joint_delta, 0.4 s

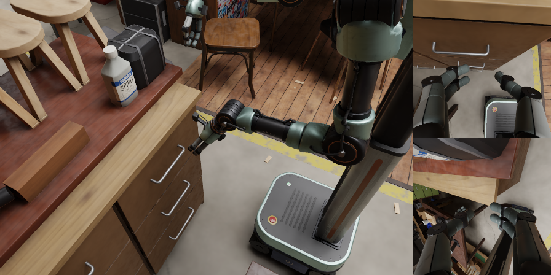R joints 47 -13 51 25 -96 97, 622 15 448, -5 55 -83, 8 -83 -55, 28, tips 0 -23 145, 12 22 147, -12 22 146. L joints -16 7 101 5 -52 92, 445 273 242, 53 0 -85, 0 -100 0, 45, tips 0 32 146, 12 -31 146, -12 -30 146. Torso joints 890. Camera 54 847 1096, 34 -55 -77, -87 -49 -4

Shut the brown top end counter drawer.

done
